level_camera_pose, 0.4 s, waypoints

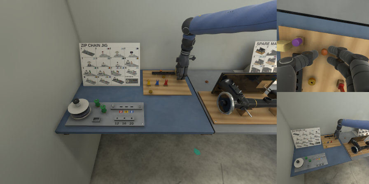R 309 555 777, 0 100 0, 8 0 -100, 23, tips 0 -23 177, 15 22 178, -15 22 178. Base. Head -5 43. Camera 595, 0 68 73, 100 0 0
R577639444500600500508500400023t500500500i500500500m500500500 B500500500 E500500

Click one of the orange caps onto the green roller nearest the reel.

R577641444500600500509500400016t500502499i500497499m500498499 E500501
